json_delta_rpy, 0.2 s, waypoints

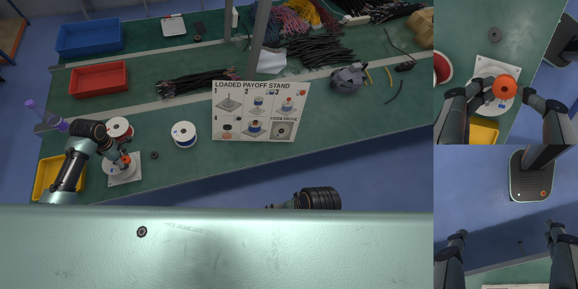R 198 -249 143, 0 0 -100, 0 100 0, 126, tips 0 -75 146, 12 74 147, -12 74 147. L 389 388 139, 0 0 -100, -88 -48 0, 32, tips 0 24 145, 12 -26 146, -12 -24 146. Base. Camera 114 2 842, 45 1 -89, 2 -100 0

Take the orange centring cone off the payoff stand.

{"right": {"position": {"x": -0.1, "y": -0.2, "z": -0.1}}, "left": {"position": {"x": -3.0, "y": -28.4, "z": -15.7}, "rotation": {"roll": 0.0, "pitch": 0.0, "yaw": -12.9}, "grip": 0.14, "thumb": {"thumb_x": 0.0, "thumb_y": -29.1, "thumb_z": -13.1}, "index": {"index_x": 0.0, "index_y": 25.0, "index_z": -8.9}, "middle": {"middle_x": 0.0, "middle_y": 23.8, "middle_z": -8.9}}, "base": {"forward": 0.0, "left": 0.1, "turn_left": 0.0}}
